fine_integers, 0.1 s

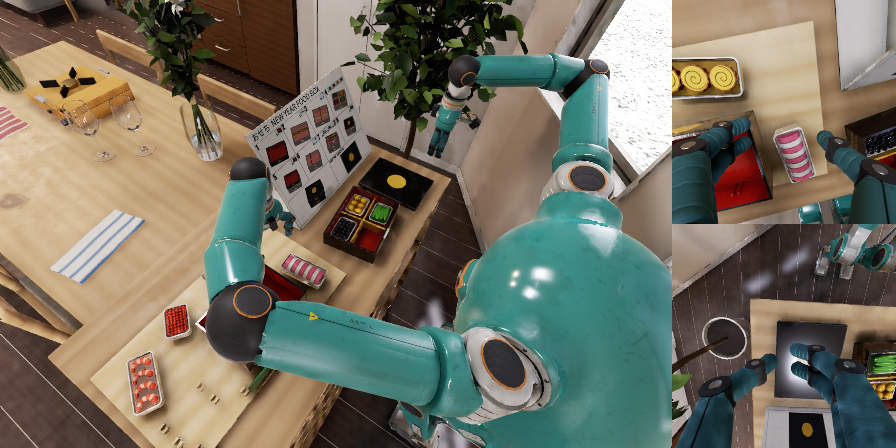R 429 -339 143, -1 0 -100, -24 97 0, 13, tips 0 -16 145, 12 15 147, -12 15 147. L 572 188 100, -2 -9 -100, -15 -98 9, 72, tips 0 45 146, 12 -44 147, -12 -44 147. Base. Camera 184 463 777, 36 -49 -79, -77 -64 4
42914,-33855,14322,3711,-31113,-48,1327,0,-1565,14510,1152,1457,14666,-1151,1487,14666,57220,18797,9974,30416,-2359,-172,7220,0,4511,14555,1151,-4433,14684,-1151,-4405,14652,0,0,0

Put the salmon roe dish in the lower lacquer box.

42917,-33859,14354,3709,-31114,-40,1309,0,-1575,14508,1151,1468,14662,-1152,1500,14663,58458,25277,9772,30482,-3708,-192,7160,0,4464,14556,1151,-4396,14683,-1151,-4351,14651,-7,1,1
